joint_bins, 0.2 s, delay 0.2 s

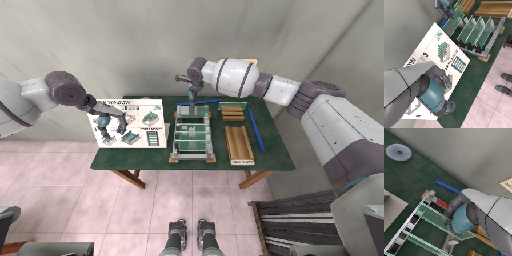R joints 81 27 -84 89 64 -82 63, 683 -6 154, -43 0 -90, 90 0 -43, 0, tips 21 49 153, 34 69 154, 8 69 154. L joints 84 81 -86 127 77 -70 18, 446 365 225, -37 20 -91, -79 44 42, 40, tips 21 -28 153, 34 -88 154, 9 -88 154. Torso joints 557. Base. Head 0 54. Camera 117 -1 727, 58 0 -81, 0 -100 0

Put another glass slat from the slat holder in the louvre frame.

126 128 126 130 124 129 131 0 128 128 128 128 128 128 128 128 128 128 128 128 128 128 128 128 87 128 128 128 128 128 128 128 128 128 128 128 128 128 128 128
